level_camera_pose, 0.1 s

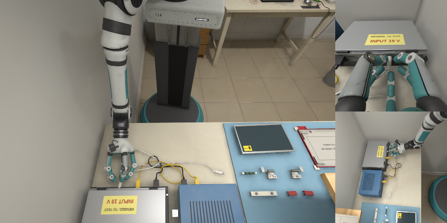R -183 670 152, 1 44 -90, -58 73 36, 34, tips 0 -25 147, 23 -8 146, 15 20 146, -15 20 147, -24 -8 146. Base. Camera 1525, 0 82 57, 100 0 0
R454667288501544410442573536034t500500500i500500500m500500500r500500500l500500500 B500500500

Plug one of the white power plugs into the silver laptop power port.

R455669288501544410442573535029t500504500i497502500m498497500r503497500l503502500
